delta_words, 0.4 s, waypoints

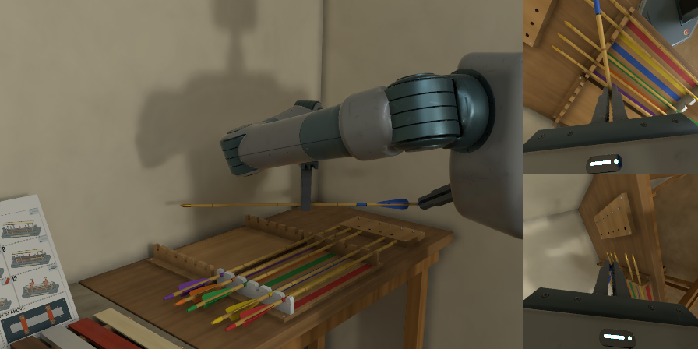R 463 429 1469, -67 51 54, 3 75 -67, 8. L 123 433 1454, 0 100 0, 5 0 -100, 7. Base. Camera 581, 0 23 97, 100 0 0

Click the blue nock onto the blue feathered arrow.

R right 8 ccw 1 tipleft 1 close 8 L right 8 away 1 tipright 1 close 7 B500500500
